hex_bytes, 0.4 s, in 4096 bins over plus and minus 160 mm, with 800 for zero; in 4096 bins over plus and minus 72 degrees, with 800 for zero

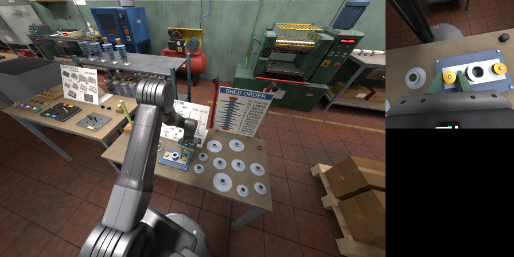R -56 718 447, -21 85 -49, -92 0 38, 38. Base. Head -62 45. Camera 763, 0 71 71, 100 0 0

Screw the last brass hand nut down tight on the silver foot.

7FE8038029E774E465A82800800800800800
